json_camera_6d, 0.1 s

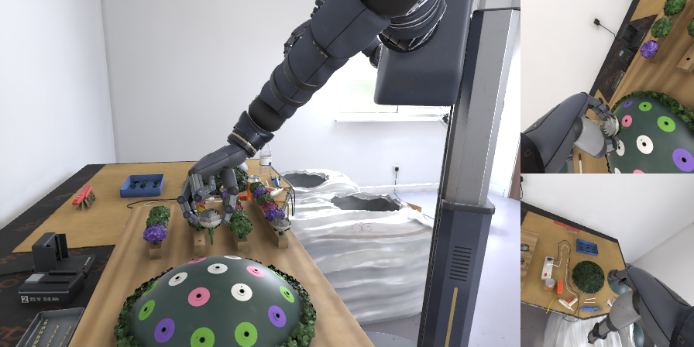R 161 -477 1365, -1 97 24, -93 -10 36, 96, tips 15 -12 123, 21 106 124, 4 106 125, -13 107 122, -28 104 102. L -93 81 625, -1 99 -12, 100 1 -2, 37, tips 15 -20 124, 23 -72 125, 6 -71 125, -10 -42 56, -22 -42 51. Base. Camera 471, 1 -97 -24
{"right": {"position": [0.161, -0.477, 1.365], "rotation": [-0.369, 0.222, -0.903, -0.930, -0.096, 0.356], "gripper": 0.096, "thumb": [0.015, -0.012, 0.123], "index": [0.021, 0.106, 0.124], "middle": [0.004, 0.106, 0.125], "ring": [-0.013, 0.107, 0.122], "little": [-0.028, 0.104, 0.102]}, "left": {"position": [-0.093, 0.081, 0.625], "rotation": [0.016, 0.124, 0.992, 1.000, 0.013, -0.017], "gripper": 0.037, "thumb": [0.015, -0.020, 0.124], "index": [0.023, -0.072, 0.125], "middle": [0.006, -0.071, 0.125], "ring": [-0.010, -0.042, 0.056], "little": [-0.022, -0.042, 0.051]}, "base": [0.000, 0.000, 0.000]}

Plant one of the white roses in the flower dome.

{"right": {"position": [0.161, -0.477, 1.365], "rotation": [-0.369, 0.222, -0.903, -0.930, -0.097, 0.356], "gripper": 0.096, "thumb": [0.015, -0.012, 0.123], "index": [0.021, 0.106, 0.124], "middle": [0.004, 0.106, 0.125], "ring": [-0.013, 0.107, 0.122], "little": [-0.028, 0.104, 0.102]}, "left": {"position": [-0.081, 0.084, 0.586], "rotation": [0.016, 0.125, 0.992, 1.000, 0.011, -0.017], "gripper": 0.022, "thumb": [0.015, -0.030, 0.122], "index": [0.023, -0.068, 0.124], "middle": [0.006, -0.065, 0.123], "ring": [-0.010, -0.042, 0.057], "little": [-0.021, -0.041, 0.052]}, "base": [0.000, 0.000, 0.000]}
